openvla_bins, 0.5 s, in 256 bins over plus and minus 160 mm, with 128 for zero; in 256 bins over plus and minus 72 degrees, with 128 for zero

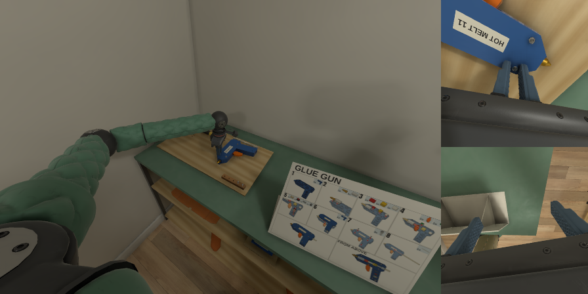R 724 59 409, 0 76 65, 94 22 -26, 110. L -7 27 932, 0 76 65, -33 61 -72, 15. Base. Head 20 40. Camera 1481, 0 -76 -65

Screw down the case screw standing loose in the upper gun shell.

128 128 128 128 128 128 255 128 128 128 128 47 59 34 128 128 128 128 128
